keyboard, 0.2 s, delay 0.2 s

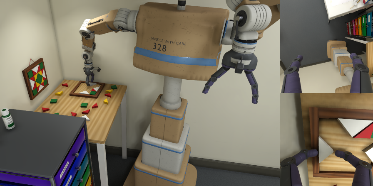R -351 821 1433, 0 100 0, -15 0 -99, 42, tips 0 -30 130, 0 29 131. L 294 360 582, 0 100 0, -93 0 36, 126, tips 0 75 146, 0 -74 147. Base. Camera 840, 1 53 85, 100 -3 0

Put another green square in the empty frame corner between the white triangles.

R> d4 r15 q1
